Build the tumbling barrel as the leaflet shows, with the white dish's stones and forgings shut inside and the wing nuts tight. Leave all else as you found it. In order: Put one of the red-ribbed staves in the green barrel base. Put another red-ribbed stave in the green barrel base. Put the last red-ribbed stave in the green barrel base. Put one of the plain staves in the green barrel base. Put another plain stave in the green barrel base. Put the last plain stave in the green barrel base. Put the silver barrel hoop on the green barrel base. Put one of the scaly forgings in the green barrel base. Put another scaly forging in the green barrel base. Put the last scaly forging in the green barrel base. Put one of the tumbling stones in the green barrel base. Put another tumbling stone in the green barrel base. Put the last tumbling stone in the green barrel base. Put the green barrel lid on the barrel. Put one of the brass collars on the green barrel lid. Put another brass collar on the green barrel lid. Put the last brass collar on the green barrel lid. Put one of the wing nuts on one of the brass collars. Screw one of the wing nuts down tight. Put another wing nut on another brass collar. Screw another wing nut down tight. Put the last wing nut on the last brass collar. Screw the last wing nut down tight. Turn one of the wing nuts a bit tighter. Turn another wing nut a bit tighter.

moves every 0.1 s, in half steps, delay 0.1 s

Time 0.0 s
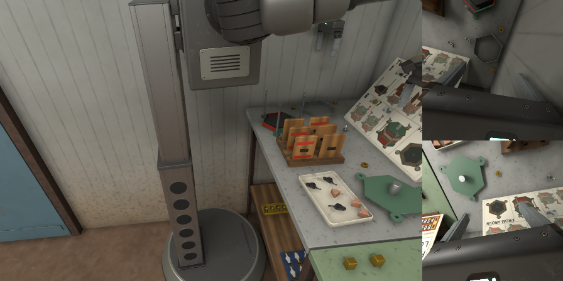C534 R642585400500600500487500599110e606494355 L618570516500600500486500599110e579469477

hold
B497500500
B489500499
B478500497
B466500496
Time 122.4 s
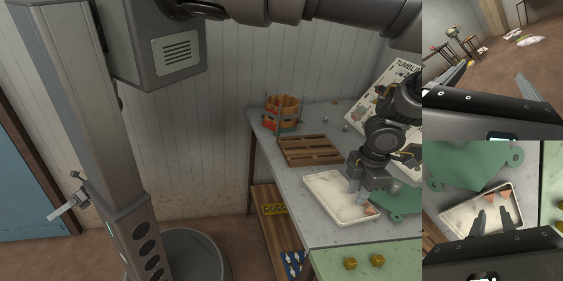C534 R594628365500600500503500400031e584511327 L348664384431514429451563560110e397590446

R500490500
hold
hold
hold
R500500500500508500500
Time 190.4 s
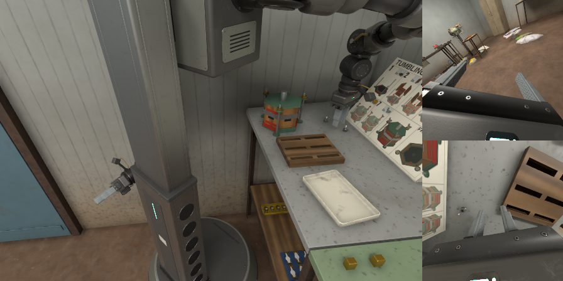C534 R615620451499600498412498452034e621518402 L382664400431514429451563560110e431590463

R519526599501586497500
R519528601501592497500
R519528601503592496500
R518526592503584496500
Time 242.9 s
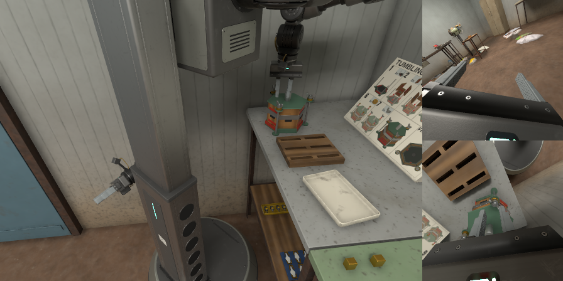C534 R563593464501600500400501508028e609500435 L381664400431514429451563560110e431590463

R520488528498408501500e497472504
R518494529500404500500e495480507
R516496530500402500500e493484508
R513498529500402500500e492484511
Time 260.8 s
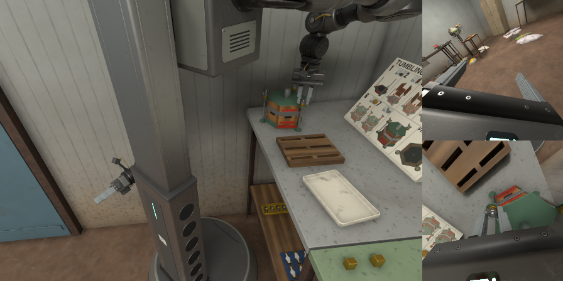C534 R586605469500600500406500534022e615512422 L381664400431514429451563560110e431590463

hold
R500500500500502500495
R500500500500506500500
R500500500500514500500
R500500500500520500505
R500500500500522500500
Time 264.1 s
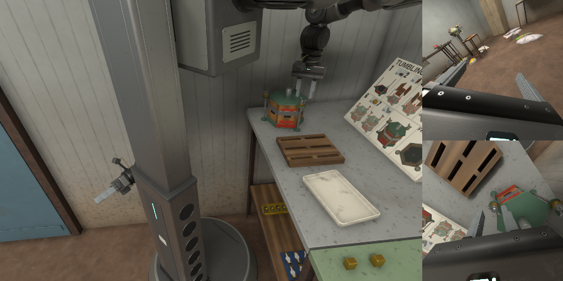C534 R583593465501600501409500542049e617497421 L382664400431514429451563560110e431590463

R464426447498450501500e502420487
R471442454498456501500e498430492
R481462469498470501500e497452495
R488478482498482501500e498476496
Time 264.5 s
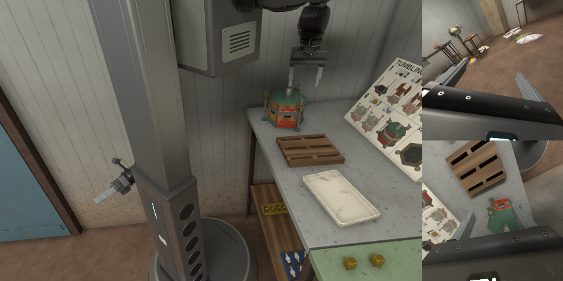C534 R576580455500600500401500511080e617484419 L382664400431514429451563560110e431590463

Re501490497
hold
hold
hold
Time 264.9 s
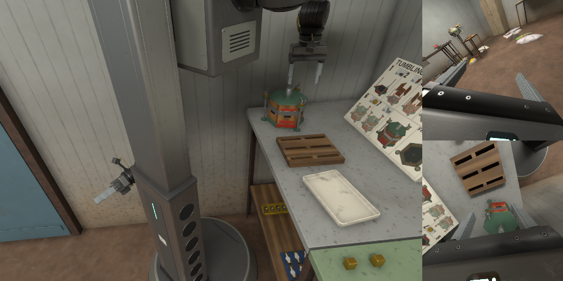C534 R575578453500600500400500506080e617482419 L381664400431514429451563560110e431590463

hold
hold
hold
hold
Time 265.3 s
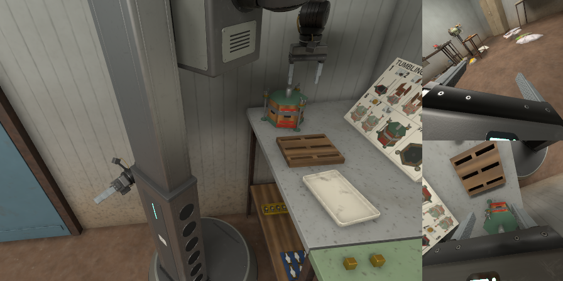C534 R575578453500600500400500506080e617482419 L382664400431514429451563560110e431590463

hold
hold
hold
hold
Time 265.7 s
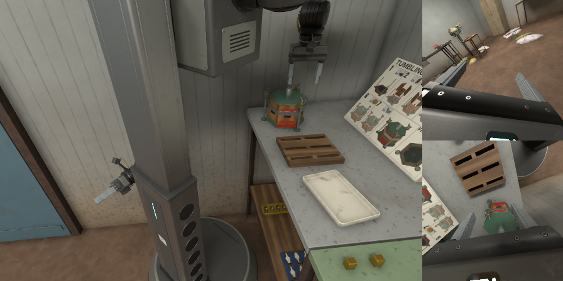C534 R575578453500600500400500506080e617482419 L382664400431514429451563560110e431590463

done
